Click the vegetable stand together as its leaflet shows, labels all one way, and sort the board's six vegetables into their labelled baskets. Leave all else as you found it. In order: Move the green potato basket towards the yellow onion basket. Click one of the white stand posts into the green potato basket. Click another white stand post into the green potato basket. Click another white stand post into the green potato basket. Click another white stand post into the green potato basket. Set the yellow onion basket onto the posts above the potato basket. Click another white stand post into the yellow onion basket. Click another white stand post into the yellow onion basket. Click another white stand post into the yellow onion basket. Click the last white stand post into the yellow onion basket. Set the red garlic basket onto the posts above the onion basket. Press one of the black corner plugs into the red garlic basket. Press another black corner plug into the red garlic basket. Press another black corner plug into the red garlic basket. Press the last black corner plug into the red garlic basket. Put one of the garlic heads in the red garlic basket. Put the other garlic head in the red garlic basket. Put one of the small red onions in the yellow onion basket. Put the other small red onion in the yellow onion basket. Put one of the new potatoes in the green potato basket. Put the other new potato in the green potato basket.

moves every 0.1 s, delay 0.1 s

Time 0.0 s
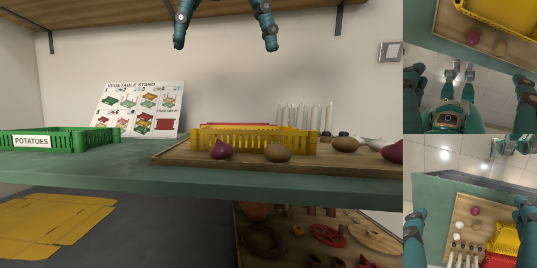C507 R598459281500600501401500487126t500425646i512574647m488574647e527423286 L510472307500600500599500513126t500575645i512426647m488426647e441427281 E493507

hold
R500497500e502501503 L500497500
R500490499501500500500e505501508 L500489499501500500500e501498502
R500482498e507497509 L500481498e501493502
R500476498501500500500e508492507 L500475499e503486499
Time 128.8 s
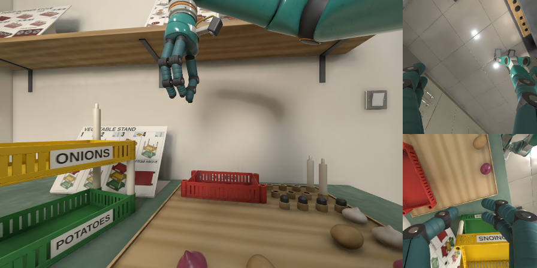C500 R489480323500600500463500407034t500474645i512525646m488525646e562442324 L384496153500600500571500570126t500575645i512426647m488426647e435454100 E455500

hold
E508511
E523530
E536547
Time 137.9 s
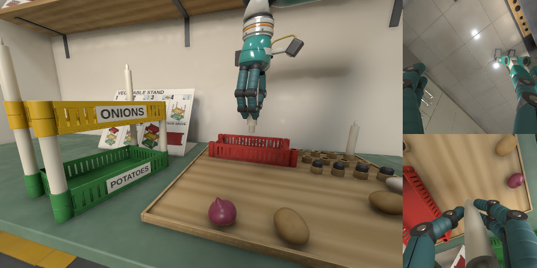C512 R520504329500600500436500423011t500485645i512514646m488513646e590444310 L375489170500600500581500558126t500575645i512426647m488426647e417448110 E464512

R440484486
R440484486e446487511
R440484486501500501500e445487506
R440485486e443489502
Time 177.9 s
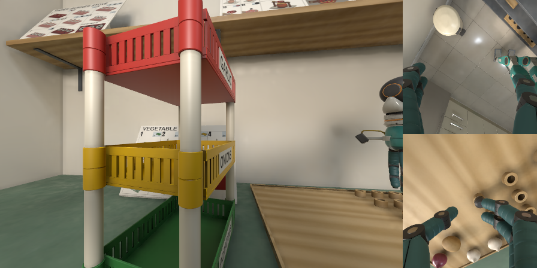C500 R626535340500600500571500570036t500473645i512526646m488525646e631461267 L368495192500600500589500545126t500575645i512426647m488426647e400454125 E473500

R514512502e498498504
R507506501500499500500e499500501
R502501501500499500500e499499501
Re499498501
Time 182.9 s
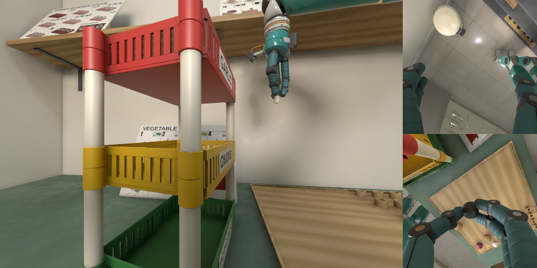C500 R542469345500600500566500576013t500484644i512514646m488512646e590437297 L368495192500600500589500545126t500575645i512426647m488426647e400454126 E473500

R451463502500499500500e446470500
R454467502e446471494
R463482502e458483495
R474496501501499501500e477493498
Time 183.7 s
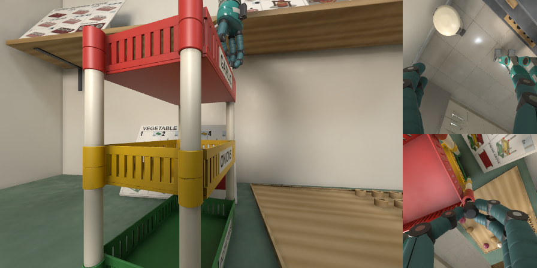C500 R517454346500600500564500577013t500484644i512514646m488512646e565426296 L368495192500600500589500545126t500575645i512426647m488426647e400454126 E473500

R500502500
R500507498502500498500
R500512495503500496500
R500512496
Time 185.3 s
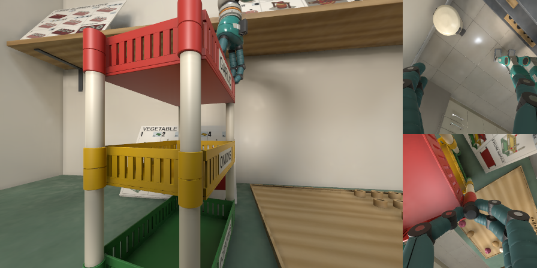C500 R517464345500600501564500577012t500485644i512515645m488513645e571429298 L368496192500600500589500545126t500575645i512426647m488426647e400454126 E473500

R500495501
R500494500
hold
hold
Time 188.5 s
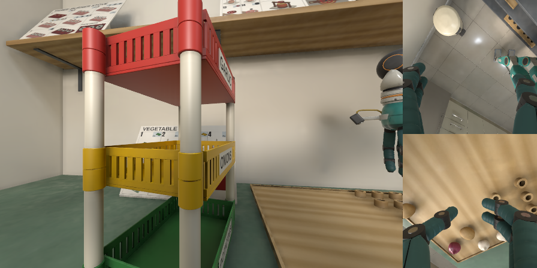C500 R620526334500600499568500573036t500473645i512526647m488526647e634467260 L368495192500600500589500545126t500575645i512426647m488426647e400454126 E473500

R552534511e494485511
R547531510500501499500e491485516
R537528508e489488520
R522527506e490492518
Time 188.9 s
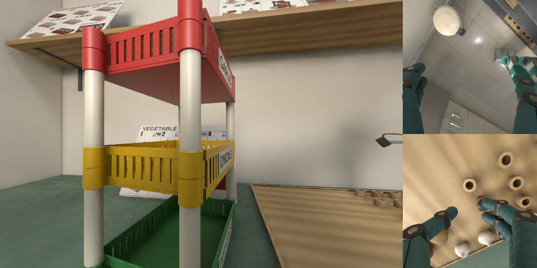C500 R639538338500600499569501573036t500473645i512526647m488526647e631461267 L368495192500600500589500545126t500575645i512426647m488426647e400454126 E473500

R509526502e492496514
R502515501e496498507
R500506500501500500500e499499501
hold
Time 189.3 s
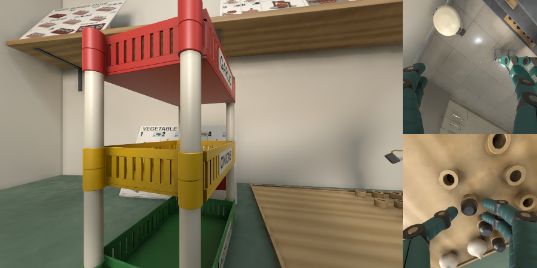C500 R643548339500600500569500573036t500473645i512526647m488526647e628460271 L368495192500600500589500545126t500575645i512426647m488426647e400454126 E473500

hold
R499500501
R498501501
hold
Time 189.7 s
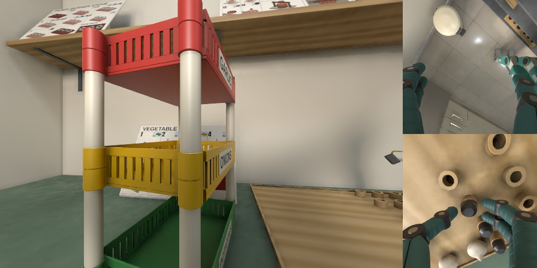C500 R642548339500600500569500573036t500473645i512526647m488526647e628460271 L368495192500600500589500545126t500575645i512426647m488426647e400454126 E473500

hold
hold
Rt500505500i500494500m500495500
hold
Rt500505500i500494500m500495500
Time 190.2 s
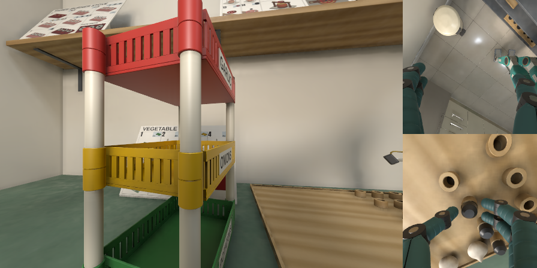C500 R642548339500600500569500573029t500476645i512522647m488523647e628460271 L368495192500600500589500545126t500575645i512426647m488426647e400454126 E473500

Rt500505500i500494499m500495500
Rt500505500i500494500m500495500
Rt500505500i500494500m500495500
Rt500500501i500495500m500495500
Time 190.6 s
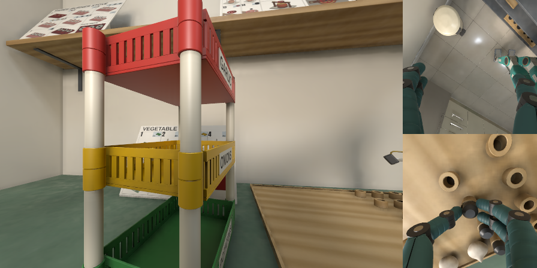C500 R642548339500600500569500573019t500481646i512516647m488517647e628460271 L368495192500600500589500545126t500575645i512426647m488426647e400454126 E473500

Rt500499500i500500499m500495500
Ri500500499m500495500
Rm500495500
Rt500507498i500495499m500496499
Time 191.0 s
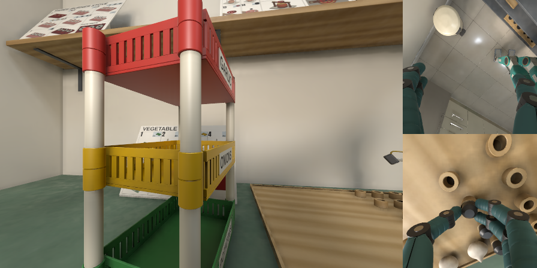C500 R642548339500600500569500573018t500479646i512516647m488513647e628460271 L368495192500600500589500545126t500575645i512426647m488426647e400454126 E473500

Rt500516494i500489496m500491496
Rt500519493i500487496m500489495
Rt500519492i500486495m500487494
R500492501t500519491i500484493m500486493
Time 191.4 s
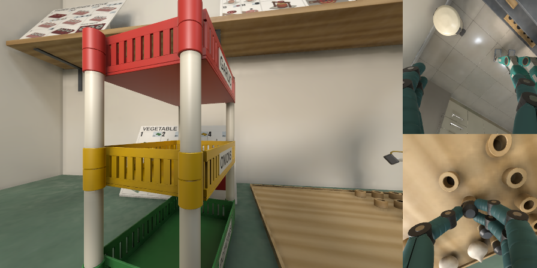C500 R642548339500600500569500573013t500483645i512515646m488512647e628460271 L368495192500600500589500545126t500575645i512426647m488426647e400454126 E473500

R500479501
R500468500
R499461500t500520491i500483493m500485493
R500461500
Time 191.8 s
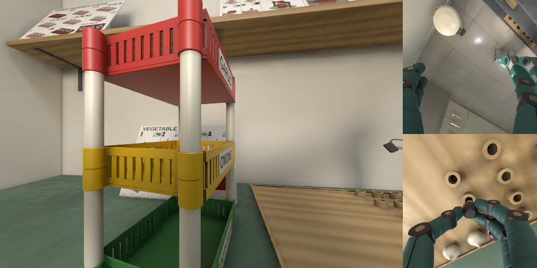C500 R642535339500600500569500573013t500483645i512514646m488512646e630460266 L368495192500600500589500545126t500575645i512426647m488426647e400454126 E473500

R500468500t500522489i500481492m500483492
R500479501t500525488i500479491m500481491
R500491501t500524488i500480491m500482491
Rt500518492i500484493m500486494
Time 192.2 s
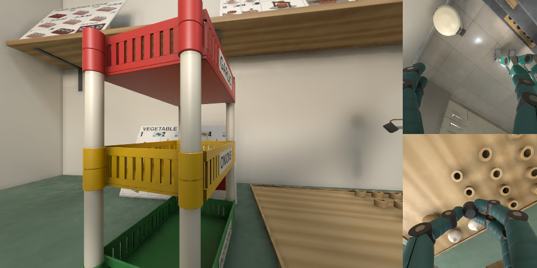C500 R642525339500600500569500573013t500483645i512514646m488512646e631459265 L368495192500600500589500545126t500575645i512426647m488426647e400454126 E473500

R500500500
hold
B501502500
B505507500
B511514501
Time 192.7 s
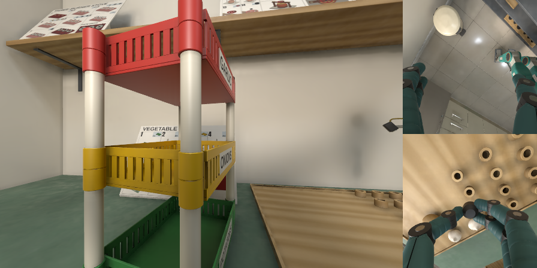C500 R642526339500600500569500573013t500483645i512514646m488512646e631459265 L368495192500600500589500545126t500575645i512426647m488426647e401454126 E473500

B516522501
B520528501
B522531501
B523532501
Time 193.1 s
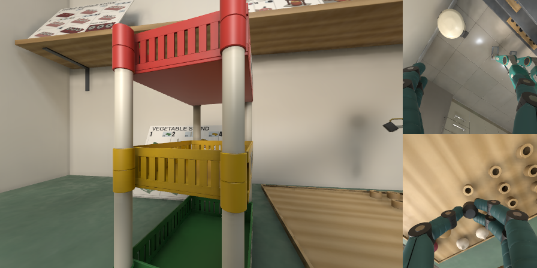C500 R642525339500600500569500573013t500483645i512514646m488512646e631459265 L368496192500600500589500545126t500575645i512426647m488426647e401454126 E473500

B523531501
B521528501
B517524501
B513518501
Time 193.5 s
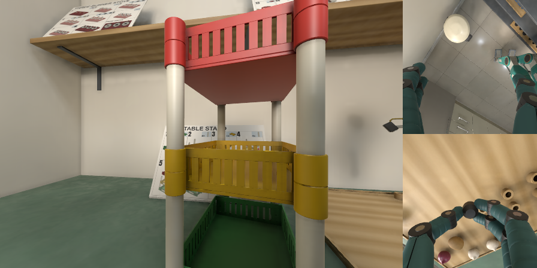C500 R642525339500600500569500573013t500483645i512514646m488512646e631459265 L368496192500600500589500545126t500575645i512426647m488426647e401454125 E473500

B507510500
hold
hold
hold
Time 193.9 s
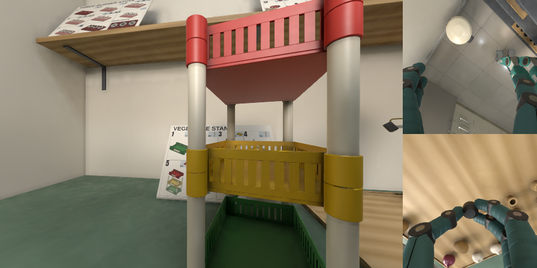C500 R642525339500600500569500573013t500483645i512514646m488512646e631459265 L368495192500600500589500545126t500575645i512426647m488426647e400454126 E473500

hold
hold
hold
hold
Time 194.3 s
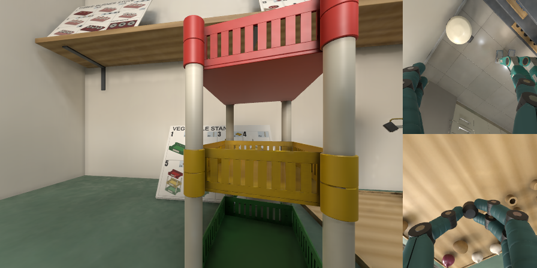C500 R642525339500600500569500573013t500483645i512514646m488512646e631459265 L368496192500600500589500545126t500575645i512426647m488426647e401454126 E473500

R489490501500499500500
R476479503
R465469504500498500500
R458463505500497500500
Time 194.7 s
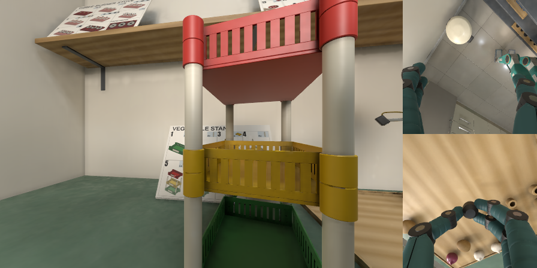C500 R631515340500600500567500575013t500483645i512514646m488512646e631458264 L368495192500600500589500545126t500575645i512426647m488426647e400454126 E473500

R455460506500497500500
R454460506500498500500t500520491i500481492m500484493
R454460505499497500500t500523489i500479490m500482492
R454459505499497501500t500525487i500477488m500480490
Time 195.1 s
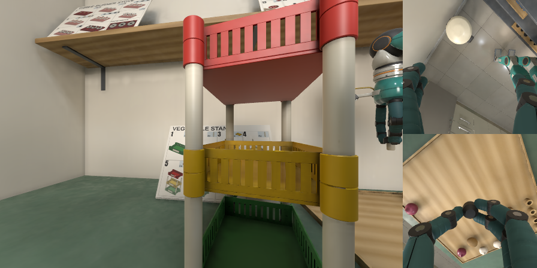C500 R610497342500600500563500578013t500483645i512514646m488512646e628456269 L368495192500600500589500545126t500575645i512426647m488426647e400454126 E473500

R453459506500497501500t500523489i500479490m500482492
R453459506500497500500t500524488i500478490m500481491
R454460505499497500500t500523489i500479490m500482492
R454460505t500520491i500481492m500484493
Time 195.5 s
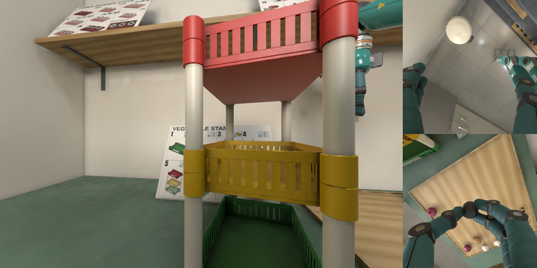C500 R593481344500600500560500580013t500483645i512514646m488511646e620452280 L368495192500600500589500545126t500575645i512426647m488426647e400454126 E473500

R457462506500498500500t500522490i500480491e472480521
R460465505500497500500t500518493i500483493m500487494e471471514
R458465504500497500500e468468511
R453466505500497500500e463469511
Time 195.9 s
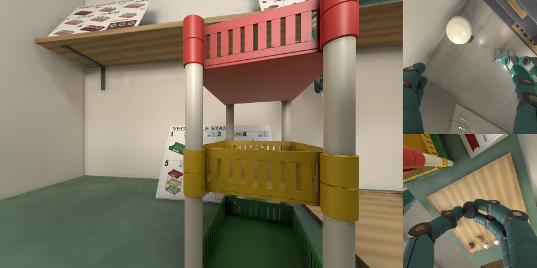C500 R571463346501600500557500582013t500483645i512514646m488511646e607441288 L368495192500600500589500545126t500575645i512426647m488426647e400454126 E473500

R448470506500497500500t500518492e459471511
R444477507500497501500
R441486507501496501500
R439494507501496500500
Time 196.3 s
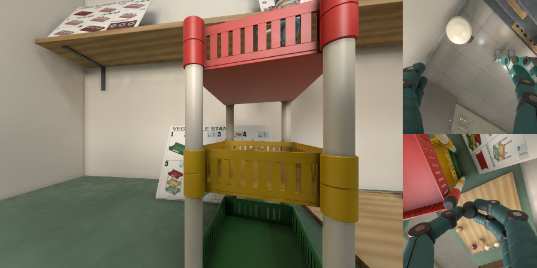C500 R550455348500600500553500585013t500483645i512514646m488511646e588431293 L368496192500600500589500545126t500575645i512426647m488426647e400454126 E473500

R440497506500496500500
R443499506500496500500
R452500505
R463500504501498500500
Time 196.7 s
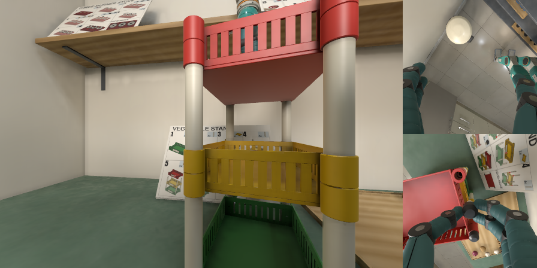C500 R526454350500600500548500587013t500483645i512514646m488511646e568429298 L368496192500600500589500545126t500575645i512426647m488426647e401454126 E473500

R478500503
hold
R500500501500500501500
R501500500
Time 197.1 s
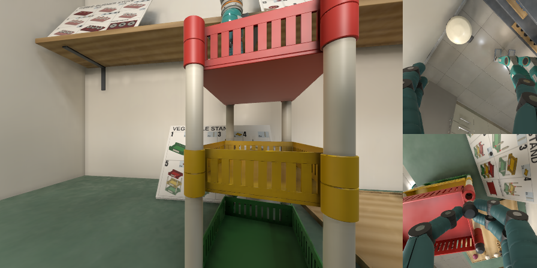C500 R520455351500600500547500588013t500483645i512514646m488511646e562429299 L368496192500600500589500545126t500575645i512426647m488426647e400454126 E473500

hold
R497504500
R494509501e500500501
R495512501e502500501
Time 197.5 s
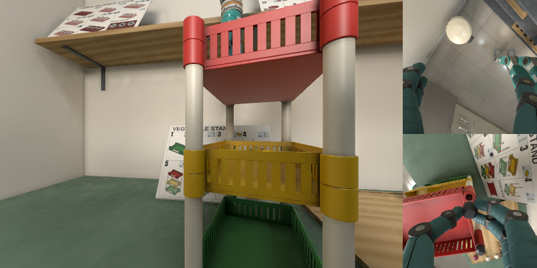C500 R518457351500600500547500588013t500483645i512514646m488511646e562430299 L368496192500600500589500545126t500575645i512426647m488426647e400454125 E473500

R497511501
R500512501
R500510500
R500511500
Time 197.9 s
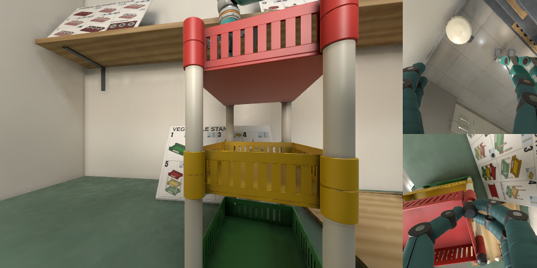C500 R518462351500600500547500588013t500483645i512514646m488511646e565431299 L368496192500600500589500545126t500575645i512426647m488426647e400454125 E473500

R500512500
R500512500
R500514500
R500516500t500521491i500481491m500486495
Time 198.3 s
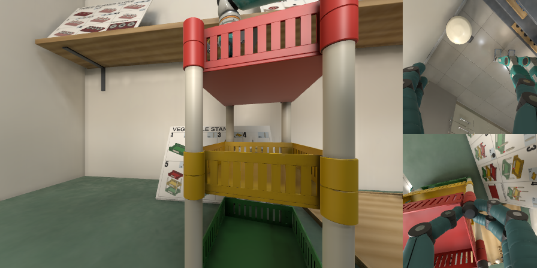C500 R518465352499600501547499588013t500483645i512514646m488512644e567432300 L368496192500600500589500545126t500575645i512426647m488426647e400454126 E473500

Rt500524488i500481492m500483494
R500511501t500527486i500479491m500481493
R500506500
R500501500
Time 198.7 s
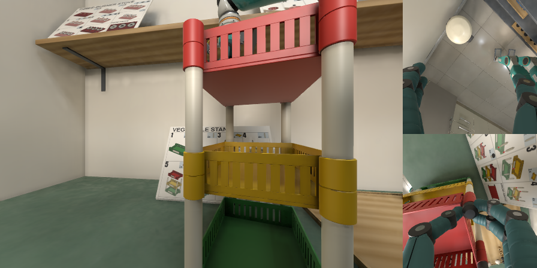C500 R518465352500600501547499588012t500483645i512514646m488511644e567432300 L368497192500600500589500545126t500575645i512426647m488426647e400454126 E473500

R500496500
R500495500
hold
R500497499
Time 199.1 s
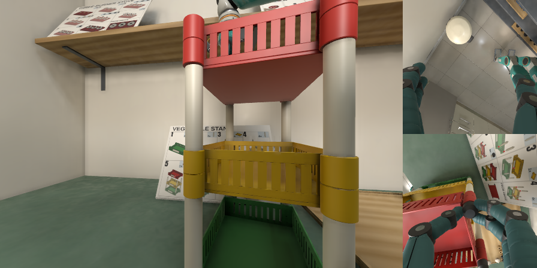C500 R518463351500600501547500588012t500483645i512514646m488511645e566432300 L368496192500600500589500545126t500575645i512426647m488426647e400454125 E473500

hold
Rt500525487i500480491m500482492
R500502500499500500500t500513495i500490497m500491497
R500505500t500499500i500500501m500500501
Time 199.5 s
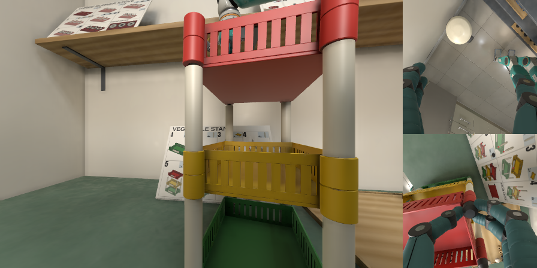C500 R518464351500600500547500588013t500482645i512514646m488511645e566432300 L368496192500600500589500545126t500575645i512426647m488426647e400454125 E473500

R500505500t500498500i500501500m500502500
Rt500498500i500503500m500503500
Rt500497499i500504499m500504499
Rt500493500i500509500m500511501
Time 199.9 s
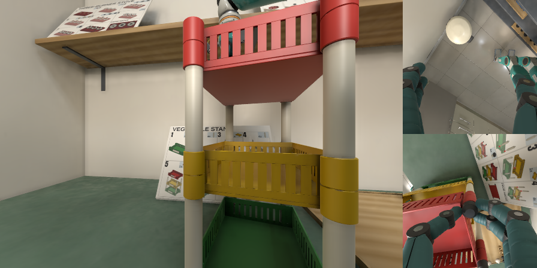C500 R518465351500600500547500588021t500479645i512518646m488515645e566432300 L368496192500600500589500545126t500575645i512426647m488426647e400454125 E473500

R503492499i500509500m500511501
R508477497i500506500
R523474489
R543485480
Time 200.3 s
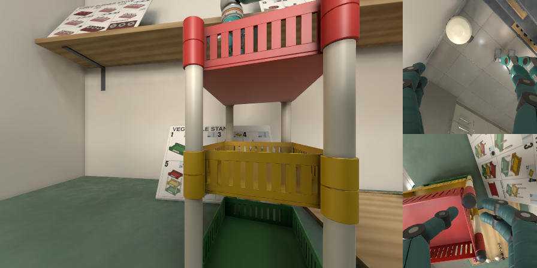C500 R525457348500600500547500588034t500473645i512525646m488524646e569430298 L368496192500600500589500545126t500575645i512426647m488426647e401454125 E473500

R557496475e561500483
R561500474e561505480
R560506476e557513480
R559513481e553520481
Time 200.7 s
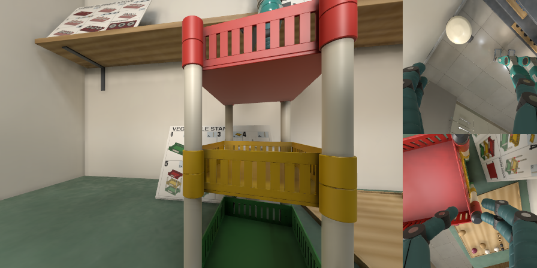C500 R551457338500600501547500588035t500473645i512525646m488525646e595431290 L368495192500600500589500545126t500575645i512426647m488426647e400454126 E473500

R557524490e546524483
R554533500
R549542507
R546545511499500500500
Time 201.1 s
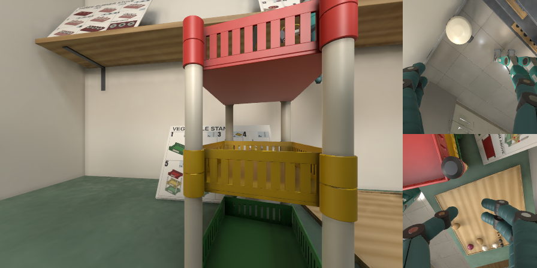C500 R574472338500600500547500588035t500473645i512525646m488525646e613443283 L368495192500600500589500545126t500575645i512426647m488426647e400454126 E473500

R544545513
R544546513
R544547513
R544547513
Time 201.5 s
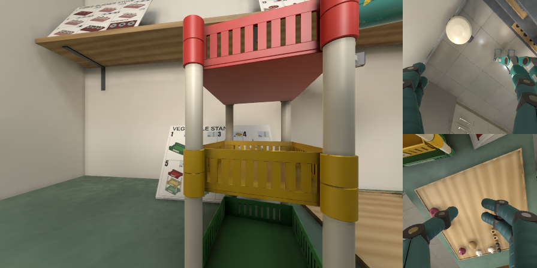C500 R594493344499600499547501588035t500473645i512525646m488525646e622452278 L368495192500600500589500545126t500575645i512426647m488426647e400454126 E473500

R544546513
R544546513
R544546513
R544546512
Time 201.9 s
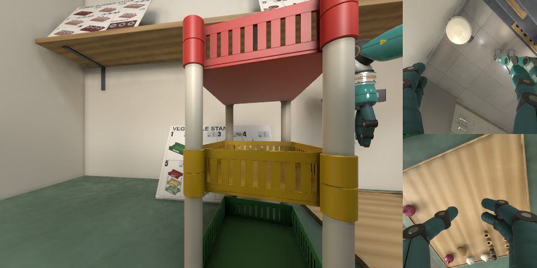C500 R613513350499600499548501588035t500473645i512525646m488525646e624456276 L368495192500600500589500545126t500575645i512426647m488426647e400454126 E473500

R543544512500499499500
R541541512
R534534511
R526525508
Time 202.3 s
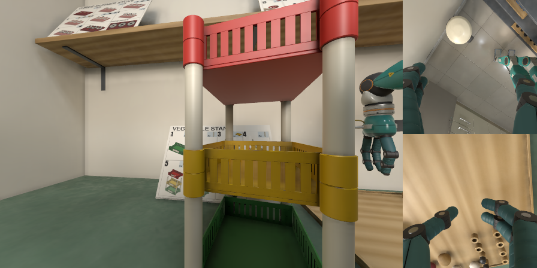C500 R629530355500600499547501588035t500473645i512525646m488525646e621458282 L368495192500600500589500545126t500575645i512426647m488426647e400454125 E473500

R515515504
hold
R501501500
hold
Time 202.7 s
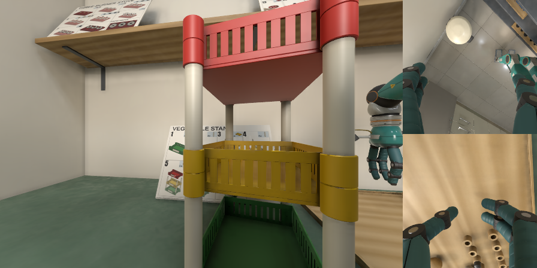C500 R632533356500600500547500588035t500473645i512525646m488525646e619459284 L368495192500600500589500545126t500575645i512426647m488426647e400454126 E473500

hold
B498498498
B495492494
B490485489
B485478483
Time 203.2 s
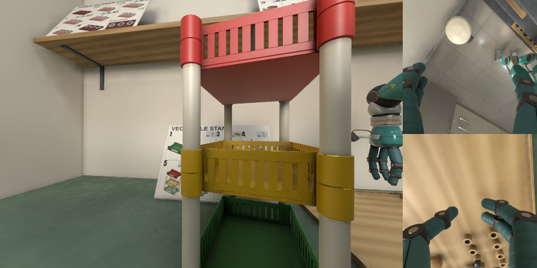C500 R632532356500600500547500588035t500473645i512525646m488525646e620459284 L368496192500600500589500545126t500575645i512426647m488426647e401454126 E473500

B481473479
B478470477
B477468476
B478468476
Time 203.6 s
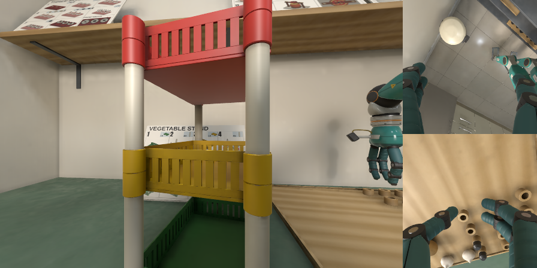C500 R632533356500600500547500588035t500473645i512525646m488525646e620459284 L368496192500600500589500545126t500575645i512426647m488426647e400454126 E473500

B480471477
B483476480
B487482485
B491488491
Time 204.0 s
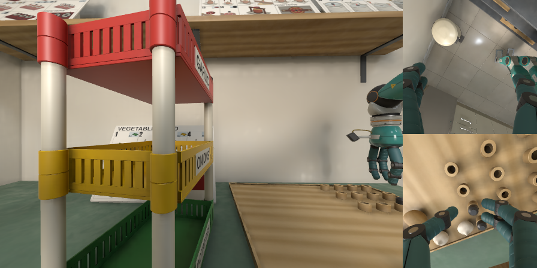C500 R632533356500600500547500588035t500473645i512525646m488525646e619459284 L368495192500600500589500545126t500575645i512426647m488426647e400454126 E473500

hold
hold
hold
hold
